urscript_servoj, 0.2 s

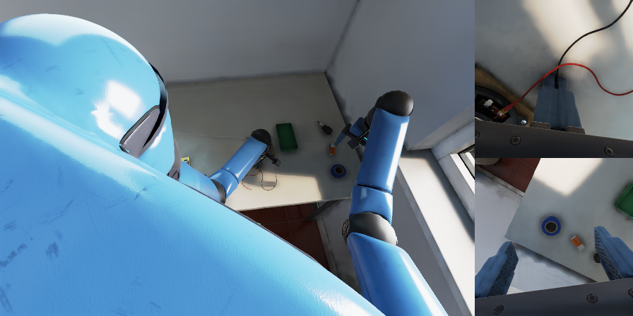R joints -22 39 70 0 -109 22, 604 0 283, 0 0 -100, 0 100 0, 94. L joints 8 7 71 0 -78 76, 458 271 13, 0 0 -100, -99 10 0, 3. Torso joints 832. Camera 76 42 938, 34 31 -89, 67 -74 0
servoj([-0.3906, 0.6762, 1.2300, 0.0000, -1.9065, 0.3909]) # right
rq_move(0) # right
servoj([0.1461, 0.1224, 1.2324, 0.0011, -1.3580, 1.3212]) # left
rq_move(248) # left
set_torso([0.832])

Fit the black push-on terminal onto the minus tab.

servoj([-0.3912, 0.6738, 1.2369, -0.0001, -1.9101, 0.3912]) # right
servoj([0.1561, 0.0992, 1.3481, 0.0218, -1.4562, 1.2498]) # left
rq_move(255) # left
